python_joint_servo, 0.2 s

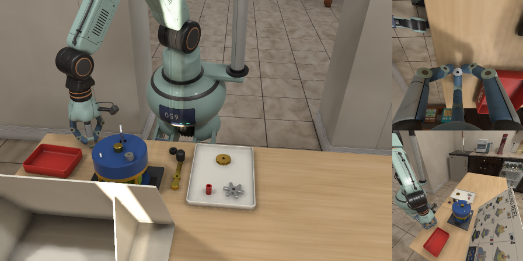R joints 22 20 110 6 40 -1, 404 -167 15, 0 0 -100, 91 -42 0, 15, tips 0 -16 146, 13 9 146, -12 7 146. Torso joints 158. Base. Camera 1197 334 661, -80 -18 -57, -22 98 0
arm.servo_j([0.376, 0.347, 1.919, 0.106, 0.695, -0.020])
arm.gripper.move(0.015)
arm.move_thumb(0.000, -0.016, 0.146)
arm.move_index(0.013, 0.009, 0.146)
arm.move_middle(-0.012, 0.007, 0.146)
torso.move(0.158)
base.move(0.000, 0.000, 0.000)

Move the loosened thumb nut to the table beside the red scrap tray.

arm.servo_j([0.377, 0.348, 1.918, 0.106, 0.696, -0.021])
arm.gripper.move(0.000)
arm.move_thumb(0.000, -0.009, 0.143)
arm.move_index(0.003, 0.004, 0.141)
arm.move_middle(-0.003, 0.003, 0.141)
